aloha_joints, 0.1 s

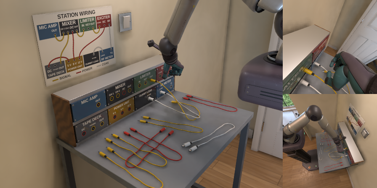R joints 8 60 1 93 94 -35 -18, 602 -174 154, 29 0 -96, 5 -100 1, 6, tips 17 32 106, 18 62 108, 7 43 74, -10 40 66, -21 39 59. Torso joints 849. Base. Camera -76 785 594, 61 -68 -41, -76 -65 -3
[0.147, 1.050, 0.015, 1.616, 1.636, -0.602, -0.308, 0.06, 0.017, 0.032, 0.106, 0.018, 0.062, 0.108, 0.007, 0.043, 0.074, -0.010, 0.040, 0.066, -0.021, 0.039, 0.059, 0.849, 0.000, 0.000, 0.000]

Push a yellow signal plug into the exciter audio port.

[0.261, 1.025, -0.040, 1.776, 1.070, -0.475, 0.096, 0.06, 0.017, 0.031, 0.106, 0.018, 0.062, 0.108, 0.007, 0.043, 0.074, -0.010, 0.041, 0.065, -0.021, 0.039, 0.059, 0.849, 0.000, 0.000, 0.000]
